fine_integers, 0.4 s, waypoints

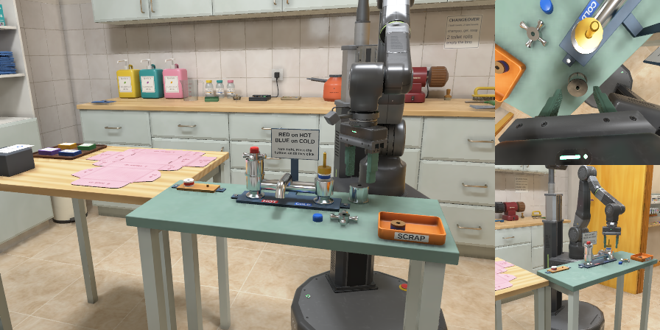R 362 -199 888, 0 0 -100, -93 -36 0, 60. Camera 1239 -562 1175, -96 10 -27, 11 99 -3
36162,-19922,88834,-25921,17741,-17,6043

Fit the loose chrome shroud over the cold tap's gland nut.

36230,-19992,86069,-25892,17777,-18,6043
